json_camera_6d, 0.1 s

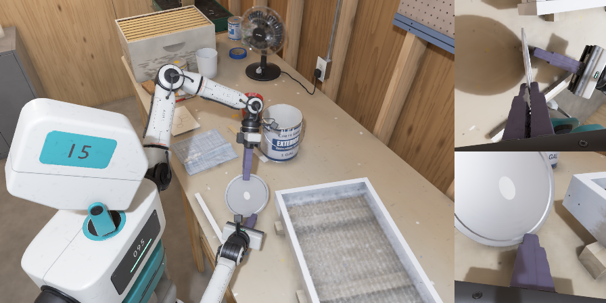R 97 244 1255, 33 -23 92, 93 22 -28, 0. L 68 91 1245, -9 98 17, 19 18 -96, 3. Camera 1057, -3 -73 -68
{"right": {"position": [0.097, 0.244, 1.255], "rotation": [0.141, -0.948, -0.286, 0.935, 0.223, -0.277], "gripper": 0.000}, "left": {"position": [0.068, 0.091, 1.245], "rotation": [0.978, 0.050, 0.201, 0.188, 0.184, -0.965], "gripper": 0.003}}

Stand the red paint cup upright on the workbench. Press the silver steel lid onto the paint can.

{"right": {"position": [0.089, 0.248, 1.223], "rotation": [0.142, -0.948, -0.286, 0.935, 0.224, -0.276], "gripper": 0.028}, "left": {"position": [0.066, 0.063, 1.233], "rotation": [0.978, 0.033, 0.207, 0.198, 0.176, -0.964], "gripper": 0.000}}
